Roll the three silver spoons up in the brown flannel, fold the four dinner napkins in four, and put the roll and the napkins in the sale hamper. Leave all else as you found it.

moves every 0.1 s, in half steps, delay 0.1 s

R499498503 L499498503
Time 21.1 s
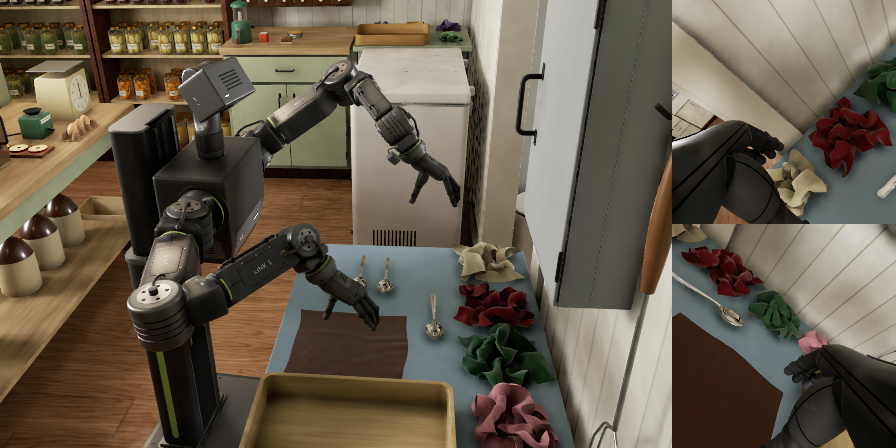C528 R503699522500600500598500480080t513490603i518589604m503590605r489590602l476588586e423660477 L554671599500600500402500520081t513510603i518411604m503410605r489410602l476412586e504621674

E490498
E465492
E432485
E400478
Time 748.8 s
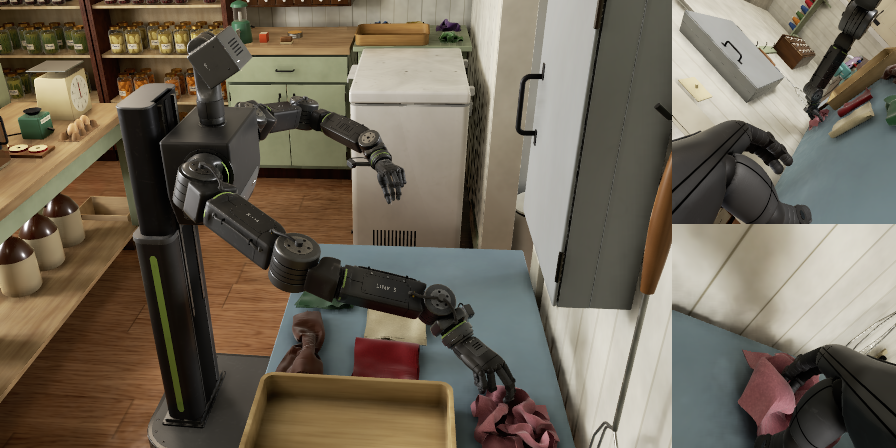C528 R572724493521595475562468428048t512509604i520570605m505570605r492534555l482533550e475670531 L535698658518582446473557578040t513487605i520435605m505434606r492466556l482467550e470666752

R498502500t500502500i500499500
Rt500506500i500496500m500496500r500500499
R498502500502500502500t500504500i500495500m500495500r500500501
Rt500504500i500495500m500495500
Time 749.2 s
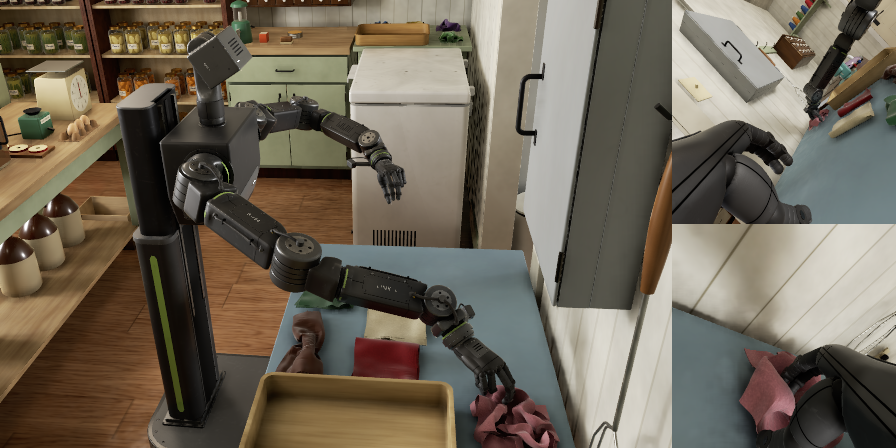C528 R572724493520595476562469428040t513514605i520567605m505567605r492534555l482533550e476670532 L535698658518582446473557578040t513487605i520435605m505434606r492466556l482467550e470666752

R496500501502500502500i500499500m500499500r500500501
R496500501t500507499i500497499m500497499r500500499
R496500503502500502500t501511498i500495499m500495499r500500497l501500498
Rt501511498i500494499
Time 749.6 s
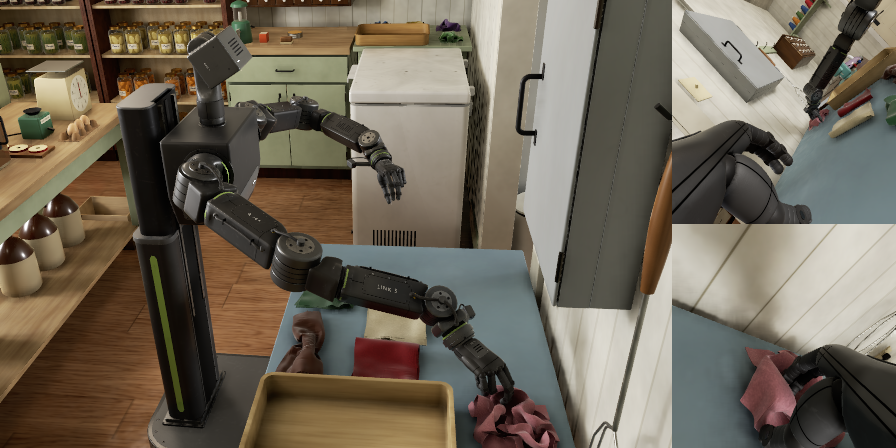C528 R572725493519595477562470428031t513519604i520563605m505563605r492534555l482533550e476670532 L535698658518582446473557578040t513487605i520435605m505434606r492466556l482467550e470666752

Rt501508498m500495499
Rt500506499i499496500m500496499r500500498l501500498
R498498500502500500500i499496500m500496500r500500498
R496498501t500503500m500497500r500500498l500500498
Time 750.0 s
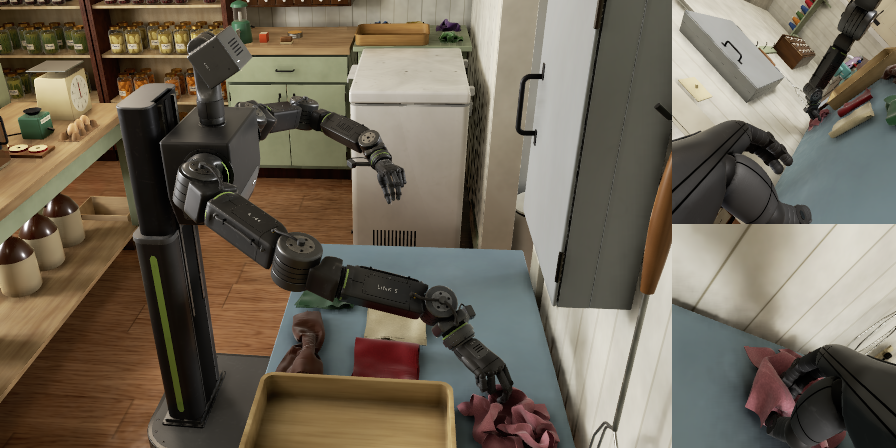C528 R572725493519596478562471427015t514529602i519557604m505557604r492534552l483533547e476670533 L535698658518582446473557578040t513487605i520435605m505434606r492466556l482467550e470666752

Rt500503500i500497500m500497500r500500498l500500498
R496498503t500503500i500497500m500497500r500500498
R496498503500500502500t500503500i500497500m500497500r500500498l500500498
Rt500503499i500497499m500497499r500501498
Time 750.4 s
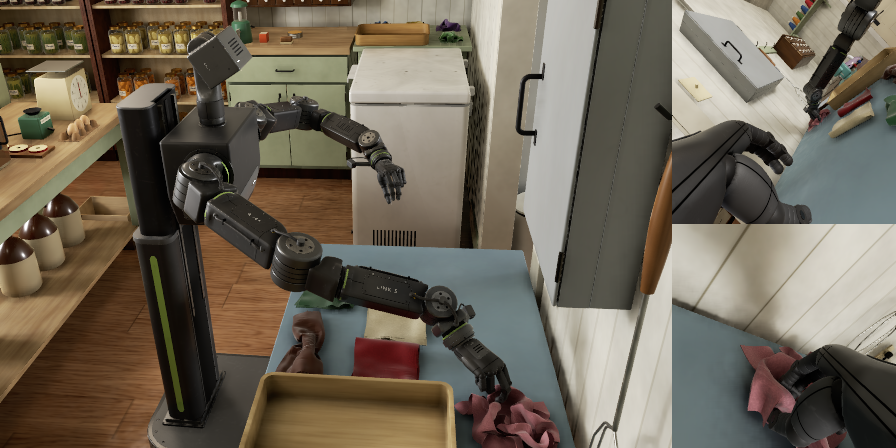C528 R572725493519596479562472427008t514532602i519553604m505553604r492533550l482533545e476670532 L535698658518582446473557578040t513487605i520435605m505434606r492466556l482467550e470666752

Rt500503499i500497499m500497499l500501499
R498498500500500500500t500503499i500497499m500497499
Ri500498500m500498500r499501499
Rl500501499
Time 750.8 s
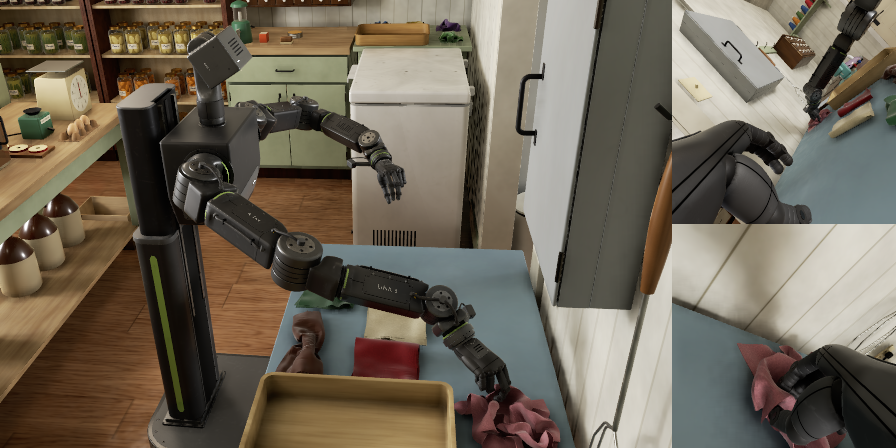C528 R572725494518596479562472427002t514535601i519550604m505550603r492534548l482534544e476670533 L535698658518582446473557578040t513487605i520435605m505434606r492466556l482467550e470666752

Rt500502500i500499500m500499500
Rr500501499
Rt500501500i500499500
Rm500499500
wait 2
R496488503
R496476503
R497460504500498498500i500499500
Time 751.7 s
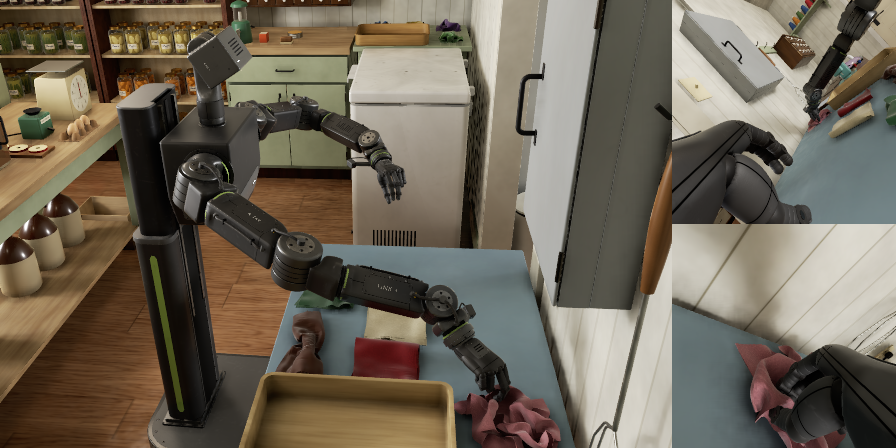C528 R572724494518596479562472427000t514536602i519549604m505549603r491536547l482535543e476670533 L535698658518582446473557578040t513487605i520435605m505434606r492466556l482467550e470666752

R495448505498498498500
R495438505498496498500
R495430507498496498500e487466476
R495428507498496498500m500499500
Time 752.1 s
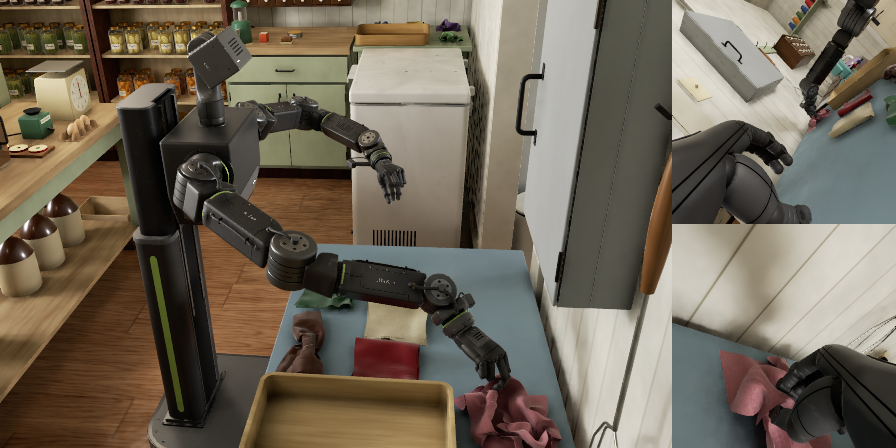C528 R572717494519596478563471428000t514536602i519549604m505548603r491536547l482535543e474667529 L535698658518582446473557578040t513487605i520435605m505434606r492466556l482467550e470666752

R493428509497496496500
R493428509497494496500
R491426509497494496500i500498500
R491426511496492497500
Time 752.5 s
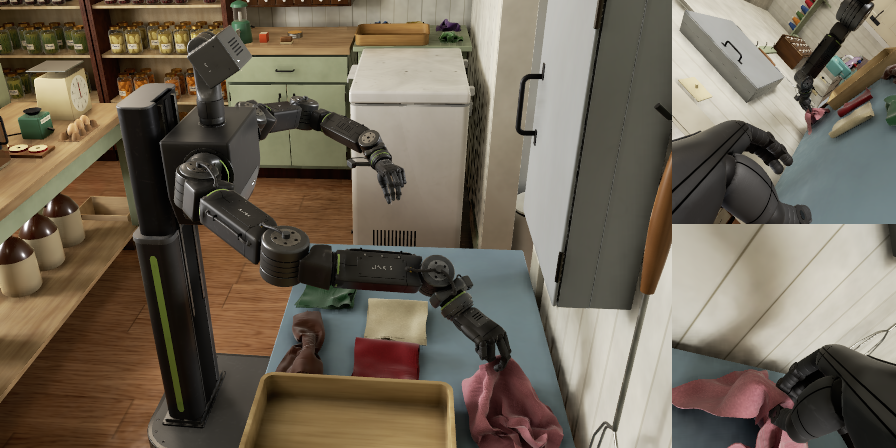C528 R571706495521595477564469430000t514536602i519549604m505548603r491536547l482535543e471662525 L535698658518582446473557578040t513487605i520435605m505434606r492466556l482467550e470666752

R489424511496492497500
R488424516495490495500t500502500
R486422516495488495500
R484422516495486495500m500499500e477466477
